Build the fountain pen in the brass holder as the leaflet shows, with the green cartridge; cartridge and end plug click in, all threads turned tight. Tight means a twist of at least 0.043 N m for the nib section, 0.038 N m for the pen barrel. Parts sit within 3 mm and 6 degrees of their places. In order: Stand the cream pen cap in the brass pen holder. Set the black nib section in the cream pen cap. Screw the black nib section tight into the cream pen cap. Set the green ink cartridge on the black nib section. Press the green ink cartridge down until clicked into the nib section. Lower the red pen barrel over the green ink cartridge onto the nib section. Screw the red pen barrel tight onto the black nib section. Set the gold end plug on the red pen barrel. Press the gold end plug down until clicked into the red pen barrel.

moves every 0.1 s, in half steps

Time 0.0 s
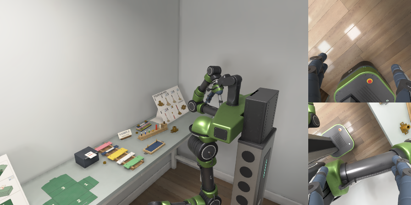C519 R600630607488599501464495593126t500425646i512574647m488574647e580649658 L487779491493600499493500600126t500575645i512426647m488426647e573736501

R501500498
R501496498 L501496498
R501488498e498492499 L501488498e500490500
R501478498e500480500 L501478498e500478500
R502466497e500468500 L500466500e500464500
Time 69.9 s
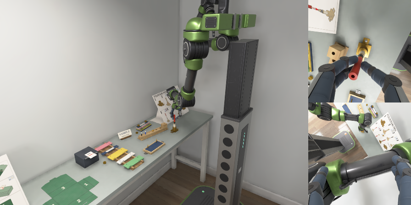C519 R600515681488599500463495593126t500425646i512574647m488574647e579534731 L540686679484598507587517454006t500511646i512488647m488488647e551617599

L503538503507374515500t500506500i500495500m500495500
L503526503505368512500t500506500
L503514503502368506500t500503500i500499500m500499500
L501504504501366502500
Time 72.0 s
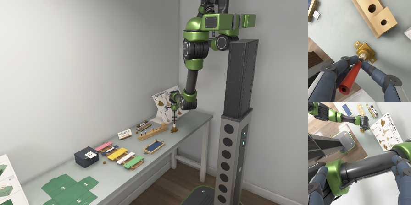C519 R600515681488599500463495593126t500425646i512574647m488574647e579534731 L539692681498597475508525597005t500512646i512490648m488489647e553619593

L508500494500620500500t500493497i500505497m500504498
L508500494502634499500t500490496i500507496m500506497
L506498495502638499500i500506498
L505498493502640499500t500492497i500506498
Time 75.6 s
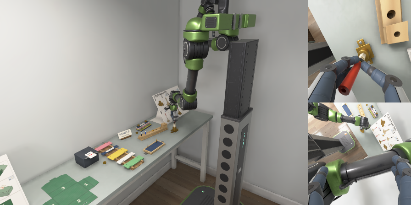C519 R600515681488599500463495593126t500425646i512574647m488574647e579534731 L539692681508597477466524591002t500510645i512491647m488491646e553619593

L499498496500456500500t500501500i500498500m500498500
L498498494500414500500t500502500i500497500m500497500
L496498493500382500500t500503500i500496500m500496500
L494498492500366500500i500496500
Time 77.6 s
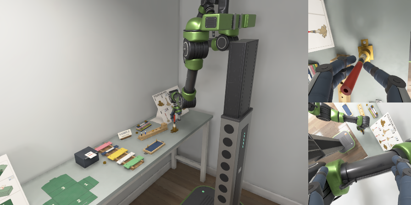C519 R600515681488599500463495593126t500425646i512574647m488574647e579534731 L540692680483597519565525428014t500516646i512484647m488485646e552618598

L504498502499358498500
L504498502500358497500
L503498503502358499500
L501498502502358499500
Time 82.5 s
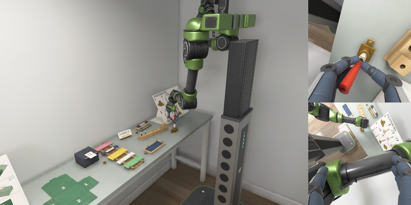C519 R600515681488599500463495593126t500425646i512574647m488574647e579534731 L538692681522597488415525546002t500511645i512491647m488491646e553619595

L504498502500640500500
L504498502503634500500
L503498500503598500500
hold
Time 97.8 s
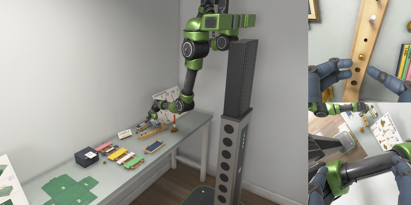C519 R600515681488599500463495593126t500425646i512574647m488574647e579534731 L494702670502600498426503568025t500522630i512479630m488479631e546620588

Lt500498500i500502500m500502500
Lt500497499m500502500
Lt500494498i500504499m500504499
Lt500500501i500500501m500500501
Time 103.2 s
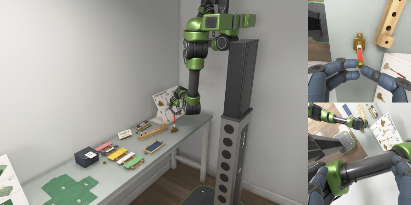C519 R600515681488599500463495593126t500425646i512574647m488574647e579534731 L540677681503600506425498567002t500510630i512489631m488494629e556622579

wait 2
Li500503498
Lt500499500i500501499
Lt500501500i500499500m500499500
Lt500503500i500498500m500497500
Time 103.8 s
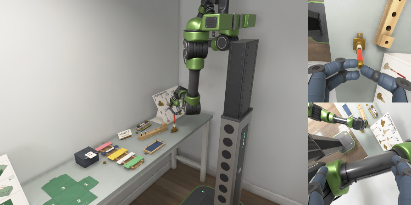C519 R600515681488599500463495593126t500425646i512574647m488574647e579534731 L540677681503600506425498567003t500511629i512488631m488493629e556622579

Lt500504500i500496500m500496500
Lt500505500i500495500m500495500
Lt500505500m500493501
Li500498500
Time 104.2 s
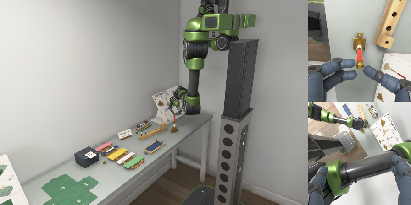C519 R600515681488599500463495593126t500425646i512574647m488574647e579534731 L540678681503600506425498567014t500516630i512484631m488487630e556622579

hold
hold
L500496497
L500490497
L500482500
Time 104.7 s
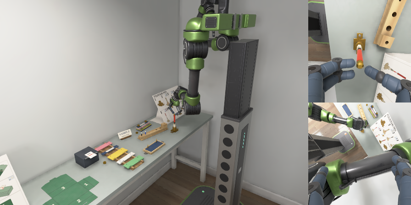C519 R600515681488599500463495593126t500425646i512574647m488574647e579534731 L540677681503600506425498567016t500518630i512484631m488485630e556622579

L498478504
L496478511
L493486516
L491494518
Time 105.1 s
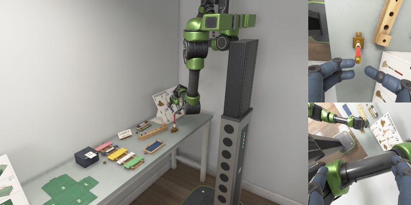C519 R600515681488599500463495593126t500425646i512574647m488574647e579534731 L540674682503600506425498567016t500518630i512484631m488485630e556622581

L493506514
L495514507
L500522497501500502500
L502528490
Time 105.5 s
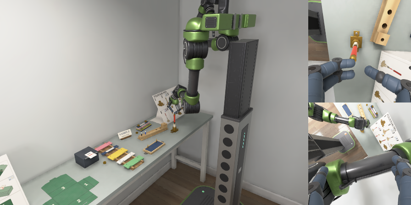C519 R600515681488599500463495593126t500425646i512574647m488574647e579534731 L538676685503600506425498567016t500518630i512484630m488485630e556621583

L506536485
L504544483
L504548483
L500550484i500493509
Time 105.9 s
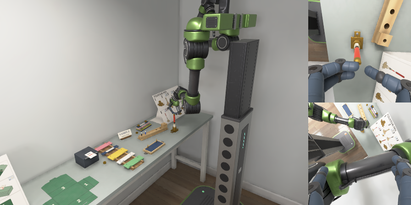C519 R601515680487599501463495593126t500425646i512574647m488574647e579534731 L540679683502600507426497567012t500518630i512491620m488485630e556621582

Li500491511
Li500488515
L495522494i500485519
L493504498i500483521
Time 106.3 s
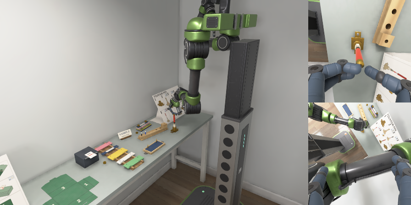C519 R601515680487599501463495593126t500425646i512574647m488574647e579534731 L540680683501600507425496566011t500518630i512494615m488485630e556621581

L491488505i500480522
L491476508i500480520
L494474505i500480517
L498474501i500482513
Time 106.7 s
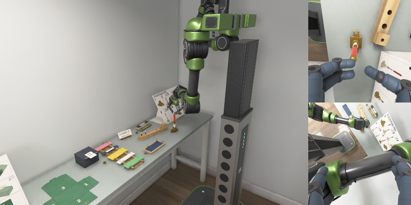C519 R600515681488599500463495593126t500425646i512574647m488574647e579534731 L538676685502600506425497567017t500518630i512482632m488485630e556621583

L502482496
Li500491505
Li500497501
Li500507495
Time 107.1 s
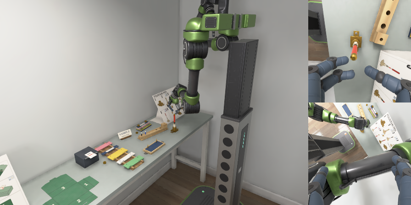C519 R600515681488599501463495593126t500425646i512574647m488574647e579534731 L539674684502600506425497567023t500518630i512471640m488485630e556621583

Li500512492
Li500511493
Li500507495
hold
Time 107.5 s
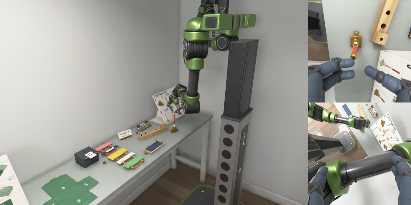C519 R600515681488599500463495593126t500425646i512574647m488574647e579534731 L539674684502600507426497567017t500518630i512482632m488485630e556621583

Li500501499
hold
hold
hold
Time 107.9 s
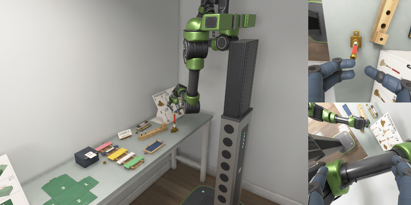C519 R600515681488599500463495593126t500425646i512574647m488574647e579534731 L539674684502600507425497567016t500518630i512484631m488485630e556621583

hold
hold
hold
hold
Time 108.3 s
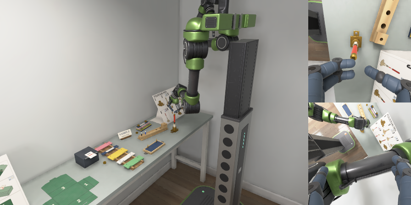C519 R600515681488599500463495593126t500425646i512574647m488574647e579534731 L539674684502600507425497567016t500518630i512484631m488485630e556621583

hold
hold
hold
hold
L496490483504500502500t500505500i500495500m500494500
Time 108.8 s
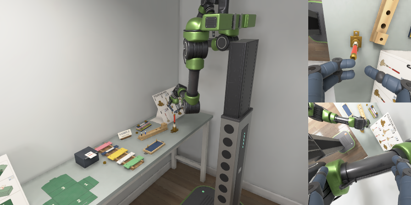C519 R600515681488599500463495593126t500425646i512574647m488574647e579534731 L539674684502600507425497567016t500518630i512484631m488485630e556621583

L489480465512500505500t500513500i500487500m500486500
L481470433522500511500t500521508i500479508m500479508
L476466405531500513500t500521514i500478515m500478515
L471460386536500515500t500514512
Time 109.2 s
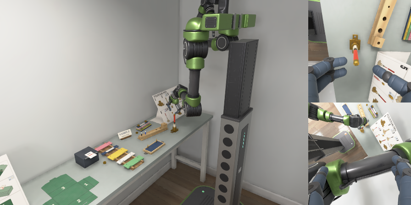C519 R600515681488599500463495593126t500425646i512574647m488574647e579534731 L537671679499599514426490566048t500533634i512469636m488469635e557622570

L470454382536500515500t500507507
L472452391533498515500
L476456405529498513500
L484468430522500511500
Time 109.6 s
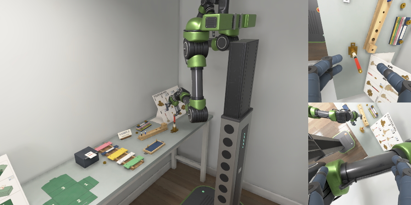C519 R600515680488599501463495593126t500425646i512574647m488574647e579534731 L531663659490593534427470561070t500544644i512457646m488457645e560619544

L490478454514500507500
hold
L498494488504500502500
hold
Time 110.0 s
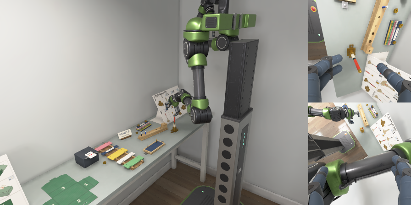C519 R600515681488599500463495593126t500425646i512574647m488574647e579534731 L530660654488591540428464559070t500544644i512457646m488457645e561617536

hold
hold
hold
L502500499
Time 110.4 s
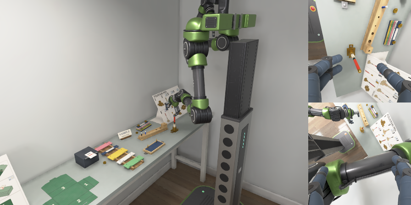C519 R600515681488599501463495593126t500425646i512574647m488574647e579534731 L530660654488591541428464559070t500544644i512457646m488457645e561616535

hold
hold
hold
hold
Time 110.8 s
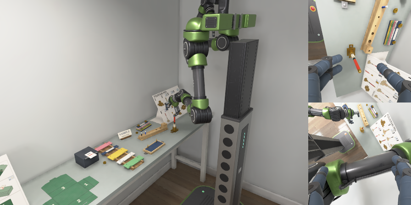C519 R600515681488599501463495593126t500425646i512574647m488574647e579534731 L530660654488591540428464559070t500544644i512457646m488457645e561616535

done
